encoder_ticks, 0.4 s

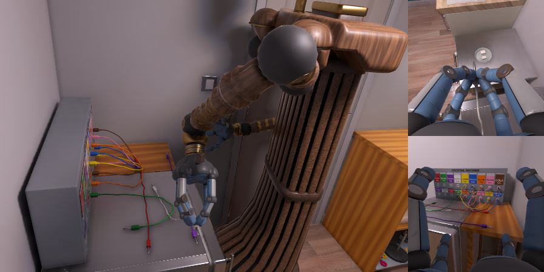R joints 5 -59 10 125 134 -52 3, 318 -180 155, 88 45 17, 44 -59 -68, 195, tips 0 -110 179, 109 0 179, 0 109 179, -109 0 179. L joints 67 111 -130 139 60 -96 -58, 408 565 242, -2 76 -65, 69 49 54, 12, tips 0 13 176, 11 -1 175, 4 -18 178, -16 4 177. Torso joints 447. Base. Camera 486 1170 810, -11 -88 -45, -99 7 10
2103,1378,2159,3470,3576,1457,2084,195,0,-110,179,109,0,179,0,109,179,-109,0,179,2812,3311,572,3630,2730,953,1390,12,0,13,176,11,-1,175,4,-18,178,-16,4,177,447,0,0,2048

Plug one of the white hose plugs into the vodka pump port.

2103,1378,2160,3471,3576,1458,2086,195,0,-110,179,109,0,179,0,109,179,-109,0,179,2895,3314,624,3649,2707,925,1326,0,0,11,174,7,0,172,0,-8,172,-7,0,173,446,0,0,2048
